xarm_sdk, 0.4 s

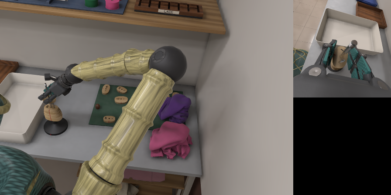R 614 127 225, 2 70 -72, 100 -3 0, 42. Base. Camera -204 -415 1058, 74 6 -67, 15 -99 8
arm.set_servo_cartesian([614.1, 126.9, 225.2, -179.7, -44.3, 88.0])
arm.set_gripper_position(319)
base.move(0.0, 0.0, 0.0)

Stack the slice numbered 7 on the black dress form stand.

arm.set_servo_cartesian([613.8, 124.0, 186.2, -179.7, -52.0, 88.0])
arm.set_gripper_position(294)
